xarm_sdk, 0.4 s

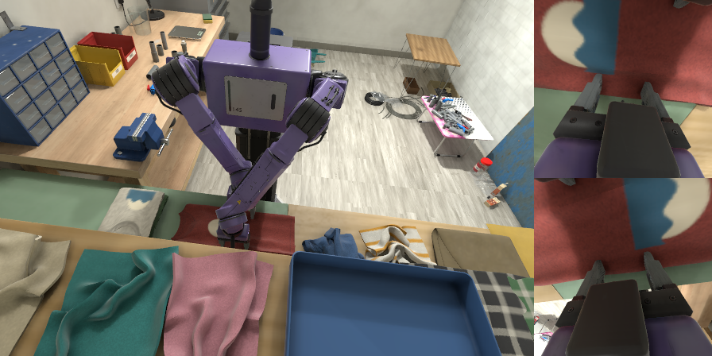R 351 -9 805, 9 1 -100, 0 -100 -1, 72. L 479 -10 806, -8 0 -100, 0 100 0, 71. Base. Camera 913 98 1686, -65 -3 -76, -11 99 6
right.set_servo_cartesian([350.8, -9.2, 805.3, -179.5, -4.9, 0.2])
right.set_gripper_position(654)
left.set_servo_cartesian([479.1, -10.3, 805.7, 179.9, -4.8, -179.9])
left.set_gripper_position(646)
base.move(0.0, 0.0, 0.0)

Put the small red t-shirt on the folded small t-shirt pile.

right.set_servo_cartesian([351.8, -9.2, 799.0, -179.5, -5.0, 0.2])
left.set_servo_cartesian([478.0, -10.5, 798.9, 179.9, -4.8, -179.9])
